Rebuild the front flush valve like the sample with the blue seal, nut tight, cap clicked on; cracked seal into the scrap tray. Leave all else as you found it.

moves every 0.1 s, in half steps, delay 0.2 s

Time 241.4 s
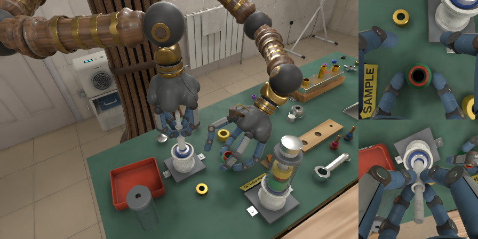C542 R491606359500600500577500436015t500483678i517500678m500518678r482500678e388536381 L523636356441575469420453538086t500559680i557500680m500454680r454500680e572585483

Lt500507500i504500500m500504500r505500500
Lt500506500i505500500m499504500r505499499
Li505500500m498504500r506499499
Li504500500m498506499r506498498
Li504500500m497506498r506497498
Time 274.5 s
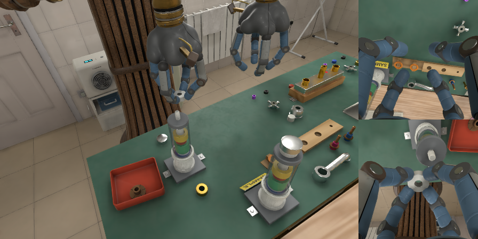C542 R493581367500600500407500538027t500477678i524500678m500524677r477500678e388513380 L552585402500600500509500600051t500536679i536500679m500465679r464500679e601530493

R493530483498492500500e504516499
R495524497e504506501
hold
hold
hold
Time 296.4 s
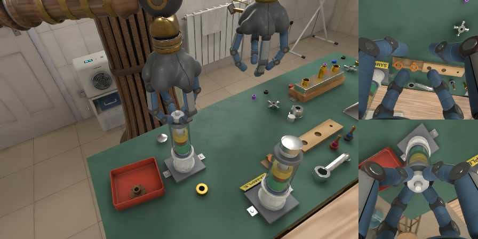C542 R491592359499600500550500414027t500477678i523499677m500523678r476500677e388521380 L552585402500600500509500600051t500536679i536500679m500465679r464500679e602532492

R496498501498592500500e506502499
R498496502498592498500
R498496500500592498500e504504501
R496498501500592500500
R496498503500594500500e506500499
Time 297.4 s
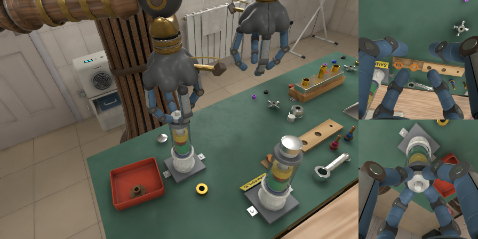C542 R491592359500600500406500466028t500477678i524498677m503524678r476502677e388523380 L552585402500600500509500600051t500536679i536500679m500465679r464500679e602532492

Ri480505489m491480489r517493491
R498498498500504500500
R496498501500500500500i480507489m489480489r516492492
hold
Ri480508489m488480489r516491491
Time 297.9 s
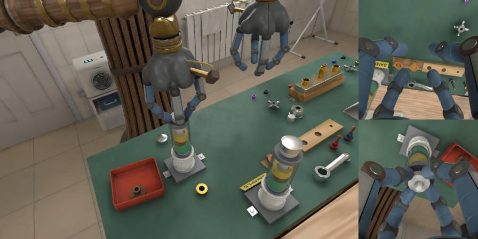C542 R491592359500600500401500488028t500477678i524497678m504524678r477503677e388523380 L552585402500600500509500600051t500536679i536500679m500465679r464500679e602532492

hold
hold
R498498502500498500500t501512494i482504490m494481490r515496492
R498498502500488500500t500505497i492503496m496492496r507496497
R498498502500472500500t500499500i500499500m501500500r499500500
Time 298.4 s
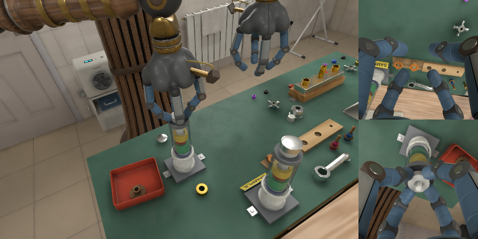C542 R491592359500600500401500486028t500476678i524497678m503524678r477502678e388523380 L552585402500600500509500600051t500536679i536500679m500465679r464500679e602532492

R498498502500454500500t500499500i501500500m501501500
R498498502500434500500t500498500i502499500m501502500r499501500e508498501
R498498500500416500500t500498500i502499500m501502500r498501500
R496498501500410498500t500497500i503499500m501503500r497501500e502496500
R496500503500408498500m501502499
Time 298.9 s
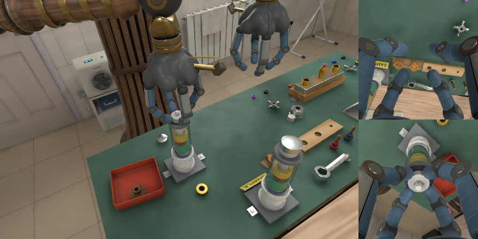C542 R491592359500600500412500452032t500475678i526498678m502526678r475502678e388523380 L552585402500600500509500600051t500536679i536500679m500465679r464500679e602531492

R496498501498408500500i501500500e506502501
R496498501500408500500t500499500i501501500m499501500r498499500e508498499
R496498503500420500500t500499500
R498498502500438500500t500498500i501502500m498501501r498498500
R498496500500462500500t500499501i502501501r498499501
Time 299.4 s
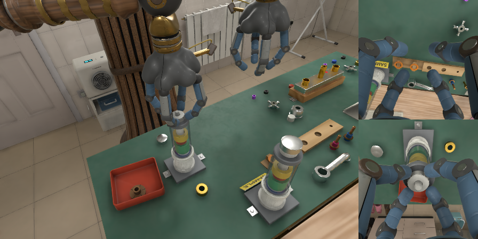C542 R491591359500600500481500402038t500472678i529498678m503529677r472502678e388522380 L552585402500600500509500600051t500536679i536500679m500465679r464500679e602531492

R496500501500484500500t500499501m499501501
hold
Rm499501500
Rt500501500i499501500m499500500
Rt500505500i496501500m499496500r504499500
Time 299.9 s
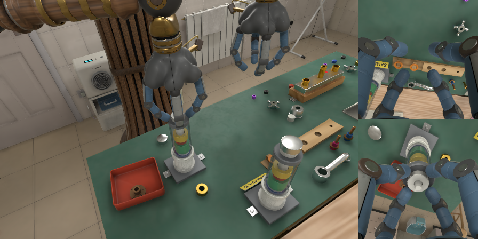C542 R491591359500600500513500401041t500470679i530499679m501530679r470501679e388522380 L552585402500600500509500600051t500536679i536500679m500465679r464500679e602532492

Rt500505500
Rt500505500i495500500m500496500r505500500
Rt500502499i499500499m500499499r501500499
Rt500506497i493500497m500493497r507500497
Ri493500496m500492496r507500496
R498498502500506498500t500507497i491500496m500491496r509500496e504496501
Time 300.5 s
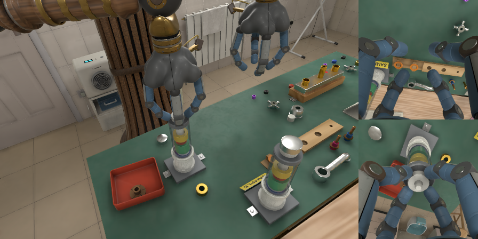C542 R491591359500600500512500401034t500474680i527500679m500527679r473500679e388522380 L552585402500600500509500600051t500536679i536500679m500465679r464500679e602532492

R498498502500512498500t500508497i490500496m500490496r510500496
R496498503500526500500t500508496i489500495m500489495r511500495
R498496500500542500500t500509496i488501495m499488495r512499495
R498498500500564500500i486502493m497486493r512498494e506502499
R498498502500584500500t500510495i486504493m496486493r514496493
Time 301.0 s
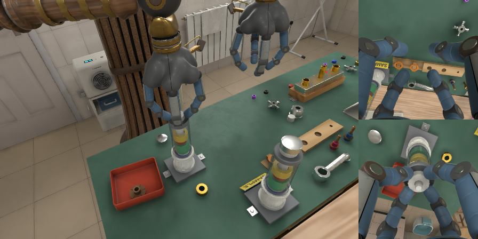C542 R491592359500600500502500400031t500476679i526499678m502526678r475502678e388522380 L551585402500600500509500600051t500536679i536500679m500465679r464500679e601531492

R496496503500592500500i486506493m495486493r515494493
R496496501500594500500t500510495i486507493m492485492r515493492e508504501
R496496501500596500500i485508493m491484492r516491492
R496498503500492500500t500512494i484511491m489483491r516490491
Rt500513493i483513490m487482490r517488490
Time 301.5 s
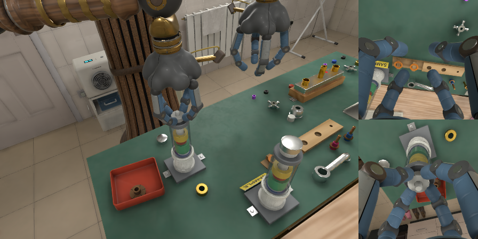C542 R491592359500600500433500425027t500477678i523495677m505524677r477505677e388523380 L552585402500600500509500600051t500536679i536500679m500465679r464500679e602531492

L498496500
hold
Rm493481490r520492489
hold
R495498505500520500500
